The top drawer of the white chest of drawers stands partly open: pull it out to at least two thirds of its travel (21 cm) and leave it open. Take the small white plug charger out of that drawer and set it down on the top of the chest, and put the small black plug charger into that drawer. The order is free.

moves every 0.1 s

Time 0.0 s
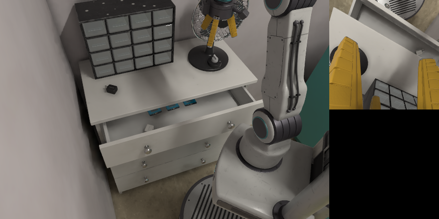C548 R549626449500600500456500410101e570556387

R499500500500500500460
R495506496500497500460
R488514491500493500460
R480523485500488500500
R474530480500484500460
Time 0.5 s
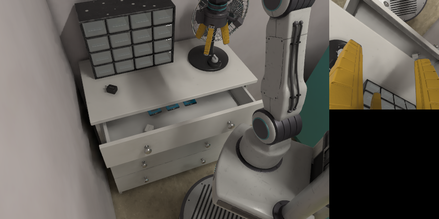C548 R543633445500600500468500405088e568556386

R471533478500483500460
R471534478500482500460
R471534477500482500460
R471534477500482500460
R471534477500482500460
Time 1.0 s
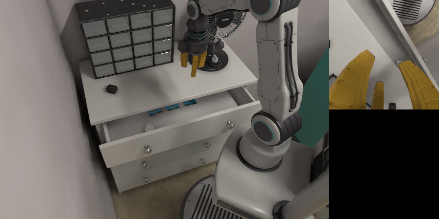C548 R527651433500600500501500400046e561557385

R471535478500482500460
R472535478500482500466
R472535478500482500500
R474537479501482501500
R476539482501483501500
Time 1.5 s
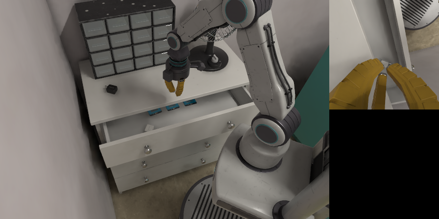C548 R512671421500600500534500406008e548563388

R481542485500483500500
R485546489500482500500
R492546494500483501500
R497544498500484501500
R500540500500489501500
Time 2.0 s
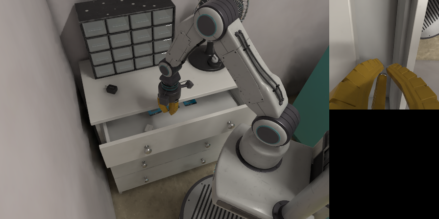C548 R506693417500600500559500420008e533575395

R501535500
R501528501
R500521501500500500500
R500512501
R500505500
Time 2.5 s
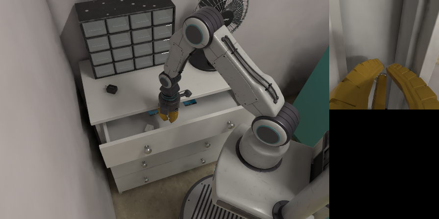C548 R506707417500600500563500422008e527585400

hold
hold
R501499499
R504499491
R507500481
R510500473
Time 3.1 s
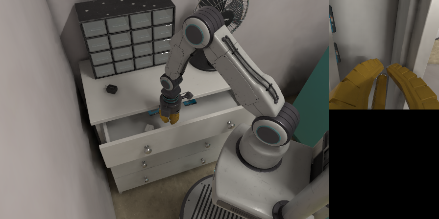C548 R507707414500600500563500422008e527584398

R513500466
R515500460
R515500459
R515500461
R514500463
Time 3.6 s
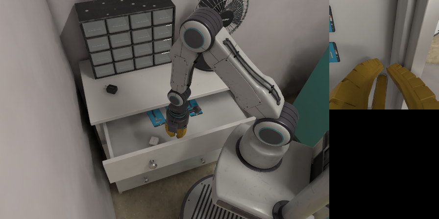C548 R514707394500600500563500422009e524580389

R512500468
R510500474
R508500482
R505500488
R503500494
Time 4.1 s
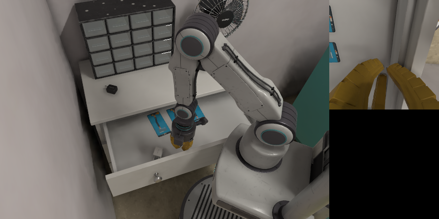C548 R519707381500600500563500422008e521579381

hold
hold
R492503508500499500540
R482507515500499500540
R469514515500499500540
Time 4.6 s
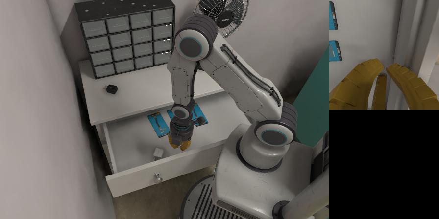C548 R515708384500600500563500423012e520581382

R461518511500499500540
R459519508500498500540
R463517507500498501539
R473513505
R483508503
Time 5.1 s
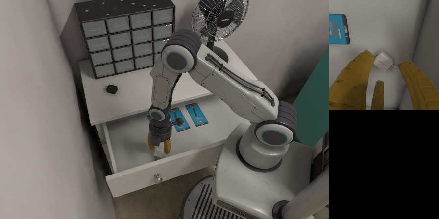C548 R496717388500600500565500424054e512592382

R492504501
hold
R500500501500500500500
hold
hold
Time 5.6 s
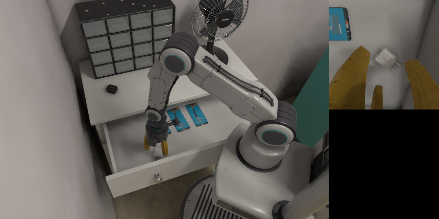C548 R494718388500600500565500424069e511593382

hold
hold
R502510499500497500500
R503520497500495500500
R502524497500496500500
R501522499500498500460
